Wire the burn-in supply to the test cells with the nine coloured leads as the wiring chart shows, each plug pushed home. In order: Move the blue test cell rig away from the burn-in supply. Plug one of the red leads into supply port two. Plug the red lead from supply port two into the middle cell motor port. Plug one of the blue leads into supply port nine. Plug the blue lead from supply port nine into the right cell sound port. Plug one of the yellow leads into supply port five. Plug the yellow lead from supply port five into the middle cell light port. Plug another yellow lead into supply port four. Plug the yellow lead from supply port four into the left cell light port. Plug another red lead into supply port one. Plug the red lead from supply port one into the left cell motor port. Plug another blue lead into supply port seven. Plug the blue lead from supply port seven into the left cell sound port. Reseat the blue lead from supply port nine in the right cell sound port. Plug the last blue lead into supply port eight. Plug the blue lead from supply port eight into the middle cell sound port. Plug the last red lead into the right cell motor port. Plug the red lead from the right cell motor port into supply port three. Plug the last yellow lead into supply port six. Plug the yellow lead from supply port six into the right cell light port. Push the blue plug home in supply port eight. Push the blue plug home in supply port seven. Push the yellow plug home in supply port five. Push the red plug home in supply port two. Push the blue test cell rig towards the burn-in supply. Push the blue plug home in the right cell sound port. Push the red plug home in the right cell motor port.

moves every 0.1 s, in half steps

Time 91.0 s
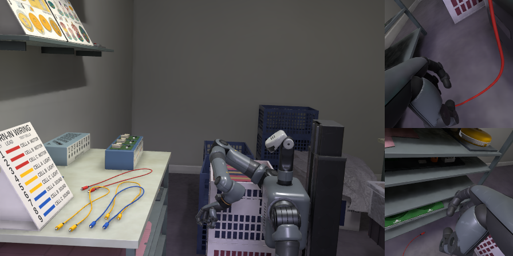C509 R523677678479594474436506576010t517528608i526565609m506543575r487540567e539603752 L525803643509600502525500403016t517476608i526431609m506456575r487460567e593708592

L528538502
L525540503
L518536502
L506532502
L500530500
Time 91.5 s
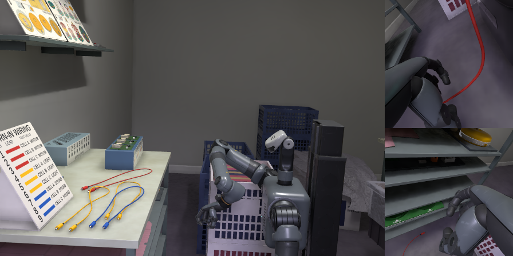C509 R523677678479594474436506576010t517528608i526565609m506543575r487540567e539603752 L529812643509600502525500403024t517481608i526426609m506456575r487460567e593709594

L500530500
L500530500
L500530500
L497526501
L500522500
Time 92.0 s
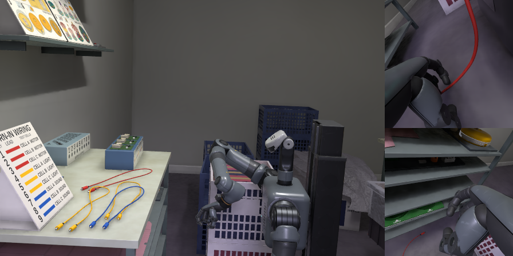C509 R523677678479594474436506576010t517528608i526565609m506543575r487540567e539603752 L529819643509600502525500403024t517481608i526426609m506456575r487460567e588710599

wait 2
L500500500
hold
Lt500497500i500503500
L500500500t500495500i500505500
hold
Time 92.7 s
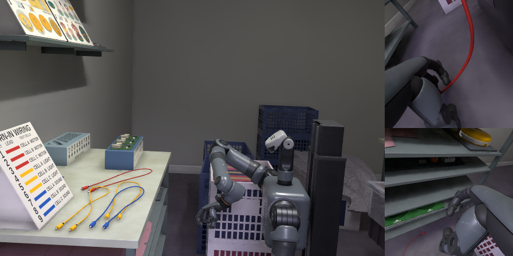C509 R523677678479594474436506576010t517528608i526565609m506543575r487540567e539603752 L529820643509600502525500403021t517479608i526429609m506456575r487460567e587710600

Li500505500
Lt500498500i500505500
Li500505500
Lt500498500i500505500
Lt500497500i500505500
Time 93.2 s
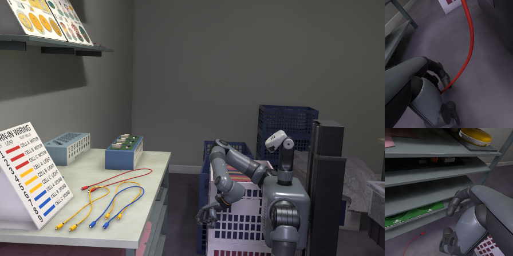C509 R523677678479594474436506576010t517528608i526565609m506543575r487540567e539603752 L529820643509600502525500403013t518475608i526436609m506456575r487460567e587710600

Lt500496500i500505500
Lt500496500i500505500
Lt500496500i500505500
Lt500497500i500505500
Lt500497500i500505500
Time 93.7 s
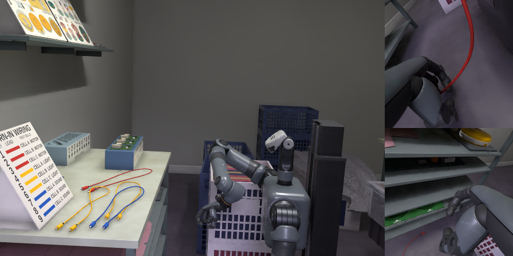C509 R523677678479594474436506576010t517528608i526565609m506543575r487540567e539603752 L529820643509600502525500403004t518470608i525444609m506456575r487460567e587710600

Lt500497500i500505500
Lt500496500i500505500
Lt500495499i500505499
Lt500495500i500505499
Lt500495500
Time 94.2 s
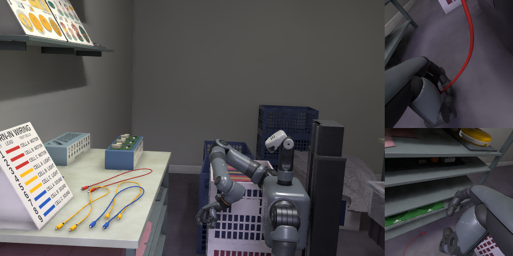C509 R523677678479594474436506576010t517528608i526565609m506543575r487540567e539603752 L529820643509600502525500403000t518464608i524451608m506456575r487460567e587710600

L500498500t500495500
L500484500t500495499i500502499
L500468500t500494499
L500460500t500494499
L501458498
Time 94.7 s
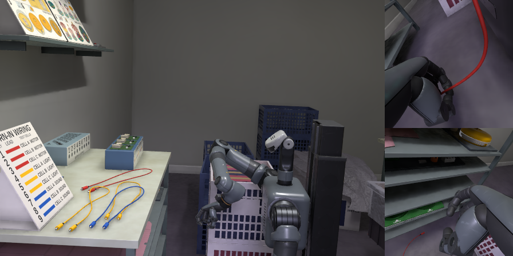C509 R523677678479594474436506576010t517528608i526565609m506543575r487540567e539603752 L529815643509600502525500403000t517461609i524451609m506456575r487460567e591710596

L500458500t501494499
L501460498t501493499
L500462500t501497498i500503498r500500499
L500466500t502493495i500507495m500500498r500500498
L499480502t502489493i499511492m500500497r500500497
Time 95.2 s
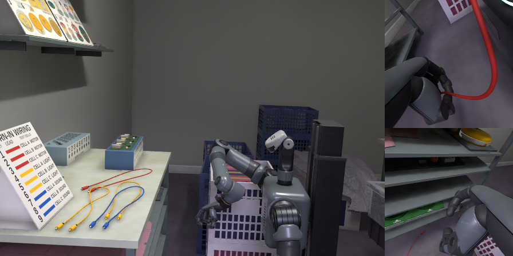C509 R523677678479594474436506576010t517528608i526565609m506543575r487540567e539603752 L529804643509600502525500403000t517459609i524450609m506456575r487460566e596708591

L500494500t503486492i499513491r500500497
Lt503487493m500500497r500500497
Lm500500497r500500497
Lm500500497r500500497
Lm500500497r500500497
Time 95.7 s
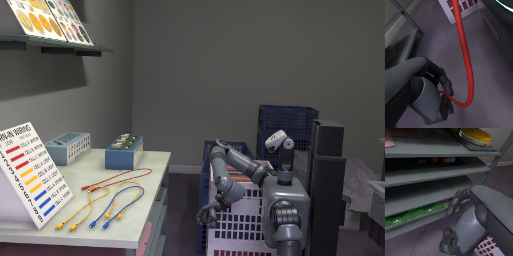C509 R523677678479594474436506576010t517528608i526565609m506543575r487540567e539603752 L529803643509600502525500403000t515457607i524451609m506456570r487460561e596708591

Lm500500497r500500497
Lm500500497
Lm500500497r500499498
Lm500500497r500499498
R500498500 L500498500m500500497
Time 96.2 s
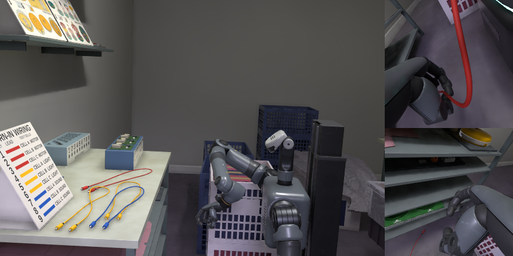C509 R523677678479594474436506576010t517528608i526565609m506543575r487540567e539603752 L528803643509600502525500403000t515457607i524451609m506456565r487459558e596708591

R500494500e500494500 L500494500m500499498r500499499e503494502
R500486500e500486500 L501486498r500499499e502486504
R500480500e500480500 L502480501r500498499e501478503
R500474500e500474500 L500474500e500474500
R500468500e500468500 L500468500e498468499
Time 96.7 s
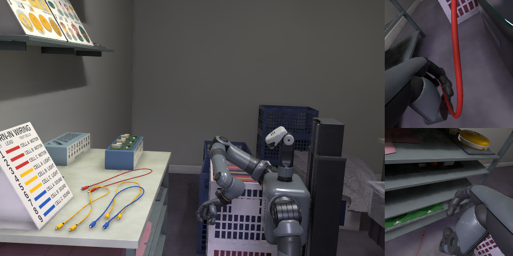C509 R523672678479594474436506576010t517528608i526565609m506543575r487540567e539599752 L529798643509600502525500403000t515457607i524451609m506455563r486457556e597704591

R500462500e500462500 L500462500e498462499
R500458500e502458501 L500456500i499511492e500458500
R500452500e502456501 L500450500e502458497
R502450501e503456502 L500452500e502458497
R502454501e502458501 L500456500e501460498
